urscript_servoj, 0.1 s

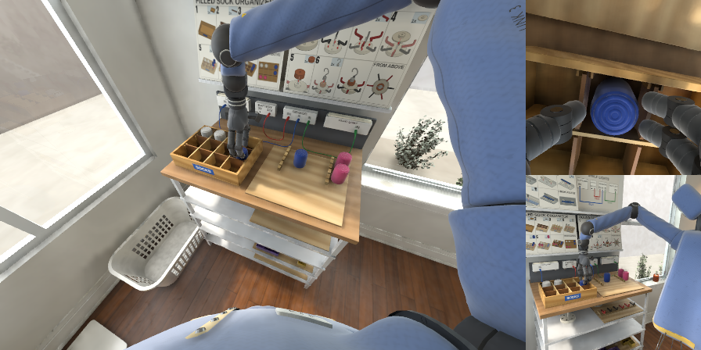R joints 118 11 -114 101 -67 24 15, 714 86 92, -2 1 -100, -97 26 2, 54, tips 0 -39 177, 15 37 178, -15 38 178. Torso joints 571. Camera 137 -2 546, 68 0 -73, 0 -100 0
servoj([2.0579, 0.1856, -1.9849, 1.7639, -1.1631, 0.4209, 0.2572])
rq_move(165)
set_thumb([0.000, -0.039, 0.177])
set_index([0.015, 0.037, 0.178])
set_middle([-0.015, 0.038, 0.178])
set_torso([0.571])

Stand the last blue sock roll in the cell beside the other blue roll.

servoj([2.0796, 0.2166, -1.9777, 1.7817, -1.1777, 0.4378, 0.2513])
rq_move(161)
set_thumb([0.000, -0.040, 0.177])
set_index([0.015, 0.039, 0.178])
set_middle([-0.015, 0.039, 0.178])
